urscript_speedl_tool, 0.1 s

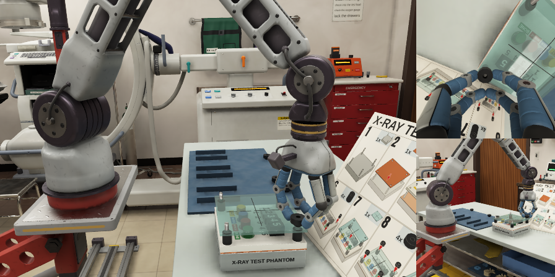R 171 305 569, 0 100 0, -59 0 81, 21, tips 18 -19 146, 18 18 146, -18 6 142, -18 -7 142. Base. Camera 405, -1 26 97, 100 3 0

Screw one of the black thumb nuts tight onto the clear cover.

speedl(in_tool([0.004, -0.041, 0.003, 0.01, -0.01, 2.23]), a=5)
rq_move(242)
set_thumb([-0.001, -0.023, 0.010])
set_index([0.000, 0.027, 0.011])
set_middle([0.000, 0.030, 0.015])
set_ring([0.000, -0.030, 0.016])
set_base([0.000, 0.000, 0.00])
